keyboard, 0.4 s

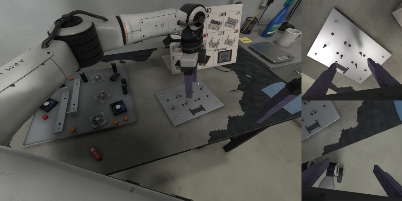R 366 301 162, 0 100 0, 97 0 -25, 128. L 173 384 377, 23 97 -10, 38 0 93, 91. Base. Head 15 52. Camera 469, 0 78 62, 100 0 0

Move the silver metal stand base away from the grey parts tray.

L> d1 f5
